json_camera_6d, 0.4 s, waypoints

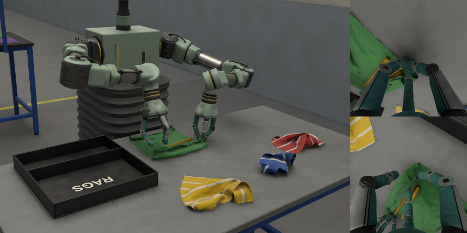R -54 87 1484, 18 98 3, -56 8 82, 49, tips 0 -33 147, 28 16 146, -28 16 146. L 108 86 1643, -15 95 26, 86 0 50, 0, tips 0 7 147, 7 -4 147, -6 -4 147. Base. Camera 655, 4 -94 -34
{"right": {"position": [-0.054, 0.087, 1.484], "rotation": [-0.806, 0.168, -0.567, -0.563, 0.077, 0.823], "gripper": 0.049, "thumb": [0.000, -0.033, 0.147], "index": [0.028, 0.016, 0.146], "middle": [-0.028, 0.016, 0.146]}, "left": {"position": [0.108, 0.086, 1.643], "rotation": [-0.478, -0.303, 0.824, 0.865, 0.002, 0.502], "gripper": 0.000, "thumb": [0.000, 0.007, 0.147], "index": [0.007, -0.004, 0.147], "middle": [-0.006, -0.004, 0.147]}, "base": [0.000, 0.000, 0.000]}

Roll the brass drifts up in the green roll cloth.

{"right": {"position": [-0.054, 0.087, 1.484], "rotation": [-0.804, 0.168, -0.571, -0.567, 0.076, 0.820], "gripper": 0.048, "thumb": [0.000, -0.032, 0.147], "index": [0.028, 0.016, 0.146], "middle": [-0.027, 0.016, 0.146]}, "left": {"position": [0.097, 0.087, 1.635], "rotation": [-0.472, -0.304, 0.827, 0.868, 0.004, 0.497], "gripper": 0.001, "thumb": [0.000, -0.008, 0.138], "index": [-0.013, 0.007, 0.133], "middle": [0.014, 0.007, 0.133]}, "base": [0.000, 0.000, 0.000]}
